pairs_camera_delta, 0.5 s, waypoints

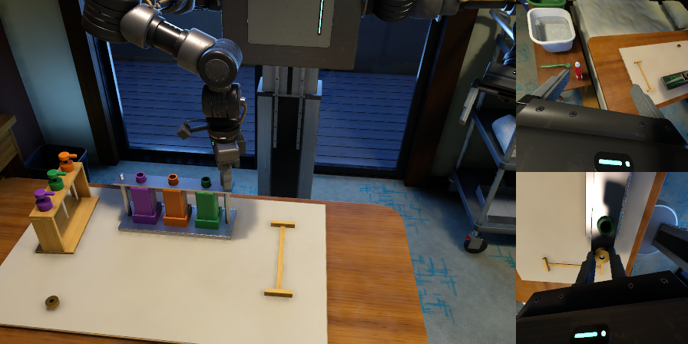R -74 19 1057, 0 79 61, -22 -60 77, 24. L 464 -88 892, -43 90 -12, -85 -35 40, 110. Base. Camera 820, 1 -79 -61

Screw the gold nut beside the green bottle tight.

R: position x=+1 y=-1 z=+0 rotation rx=-0.3 ry=+50.1 rz=+38.6 grip=-8 | L: position x=+0 y=+0 z=+0 | base forward=+0 left=+0 turn_left=+0.0
